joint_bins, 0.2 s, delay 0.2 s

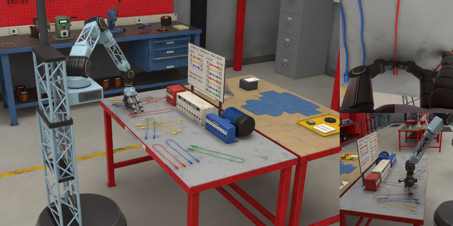R joints -57 67 -23 93 43 29 88, 583 440 6, 1 -3 -100, 18 -98 3, 0, tips 0 -15 158, 30 117 163, 0 8 160, -30 118 162. Torso joints 672. Camera -655 -2411 1222, 45 81 -38, 87 -49 0

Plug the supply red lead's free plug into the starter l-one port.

126 122 125 131 126 132 130 0 128 128 128 128 124 131 128 128 128 128 123 130 128
